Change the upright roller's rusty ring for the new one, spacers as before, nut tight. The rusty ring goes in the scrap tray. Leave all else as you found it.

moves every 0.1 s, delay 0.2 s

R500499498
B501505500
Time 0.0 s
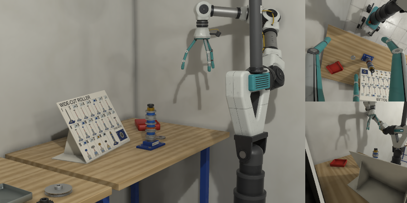C510 R559552801500600500431500428175t500404700i583548700m417548700e646492817

B504515500
B507524500
B507524500
B504514500
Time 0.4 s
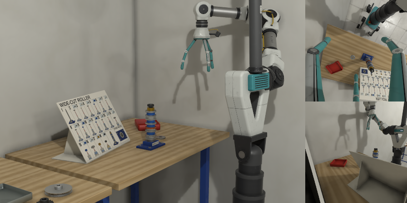C510 R556552799499600499431499428175t500404700i583548700m417548700e640492814

hold
hold
hold
hold
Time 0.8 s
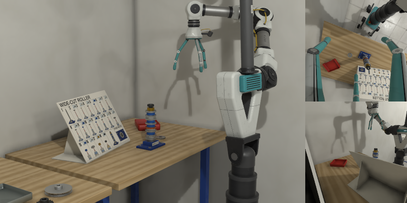C510 R550552795500600500431500428175t500404700i583548700m417548700e638493812

hold
hold
hold
hold
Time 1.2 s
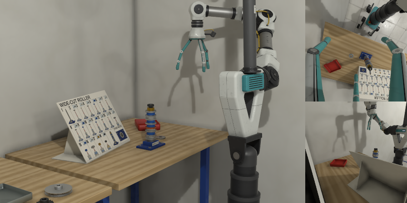C510 R552552797500600499431499428175t500404700i583548700m417548700e638492813

hold
hold
hold
hold
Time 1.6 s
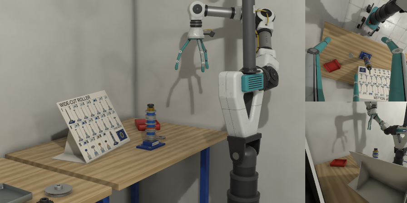C510 R551552796500600500431500428175t500404700i583548700m417548700e638492812

R501499498 B500501500
R503499499 B501503500
R504499500 B502504500
R505499500 B502505500
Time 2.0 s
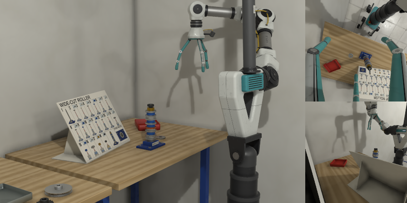C510 R552552796500600499431499428175t500404700i583548700m417548700e638492812

R507499501 B503506500
R509499501 B503508500
R510499502 B504509500
R511499503 B504510500
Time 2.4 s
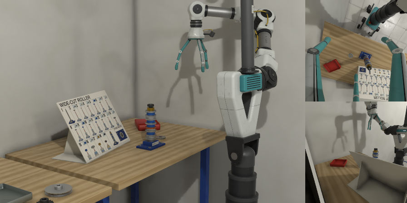C510 R551552796500600499431499428175t500404700i583548700m417548700e637493811

R512498503 B504510500
R514499504 B505511500
R516499504 B505512500
R516499506 B505513500
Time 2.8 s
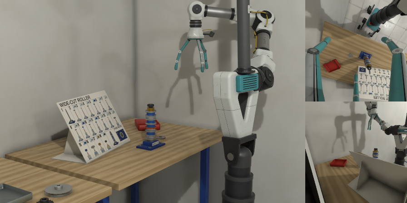C510 R551552795500600500431499428175t500404700i583548700m417548700e637495810

R517499505e518514506 B506514500
R518498505e519515506 B507515500
R518499506e519515506 B506515500
R519499506e520515505 B506515500
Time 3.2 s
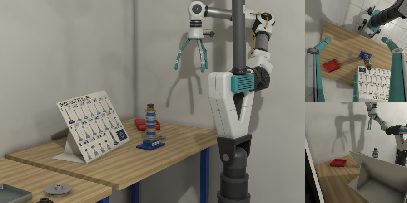C510 R550552795500600499431499428175t500404700i583548700m417548700e636498809

R521499506 B506515500
R520499507 B507515500
R520499507 B507516500
R520499507 B507516500
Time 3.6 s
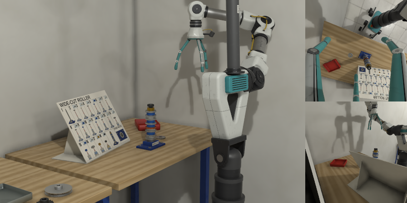C510 R551552795500600499431499428175t500404700i583548700m417548700e636502807

R520499506 B506516500
R520499506 B506515500
R519499506 B506515500
R519499506 B506514500
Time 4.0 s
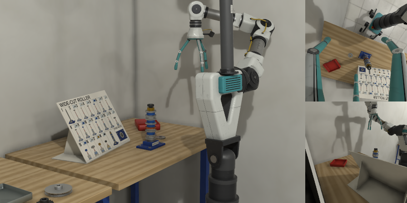C510 R551552795500600499431499428175t500404700i583548700m417548700e635506804

R518499506 B506514500
R517498505 B506513500
R516498505e513517504 B506513500
R515499505 B505512500
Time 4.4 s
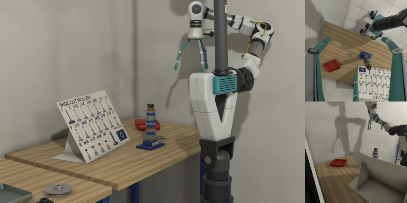C510 R551552795500600499431499428175t500404700i583548700m417548700e634510802

R514499504 B504511500
R513499503 B504510500
R513499503 B504509500
R510499503 B503508500
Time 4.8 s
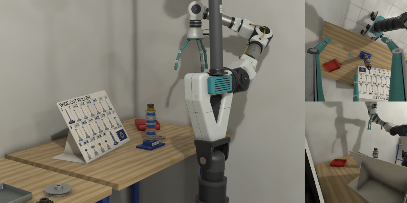C510 R551552795500600500431499428175t500404700i583548700m417548700e632514801

R509499502 B503506500
R508498501 B502505500
R506499501 B502504500
R504499501 B501503500
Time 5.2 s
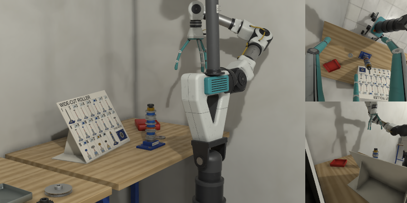C510 R551552795500600500431499428175t500404700i583548700m417548700e632516799

R502499499
hold
hold
hold
